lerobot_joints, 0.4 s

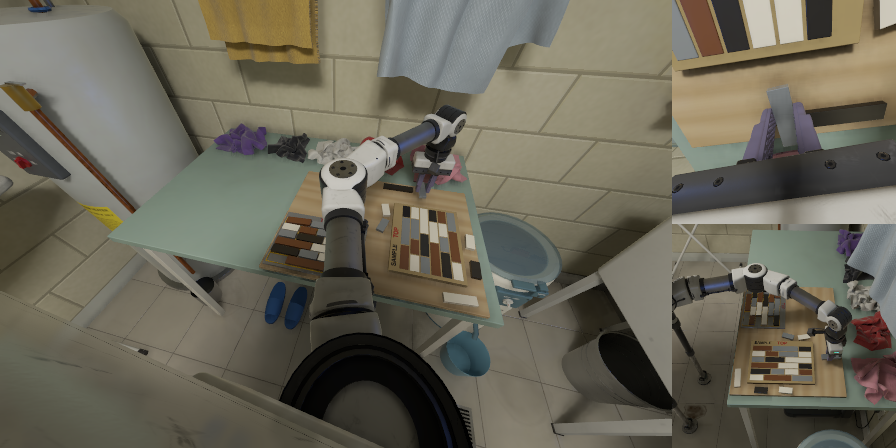R joints -25 93 87 62 89 94 133, 887 -71 833, 0 0 -100, -17 99 0, 22. Torso joints 533. Base. Camera 244 24 1321, 62 20 -76, 31 -95 0
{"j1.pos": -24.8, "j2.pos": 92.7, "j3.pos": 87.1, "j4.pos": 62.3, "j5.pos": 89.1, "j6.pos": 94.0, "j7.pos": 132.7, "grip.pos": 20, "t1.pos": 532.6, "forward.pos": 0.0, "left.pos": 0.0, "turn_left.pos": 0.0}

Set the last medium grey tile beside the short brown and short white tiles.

{"j1.pos": -36.9, "j2.pos": 92.7, "j3.pos": 84.6, "j4.pos": 82.2, "j5.pos": 88.1, "j6.pos": 95.8, "j7.pos": 109.0, "grip.pos": 0, "t1.pos": 535.0, "forward.pos": -0.2, "left.pos": -0.1, "turn_left.pos": 0.0}
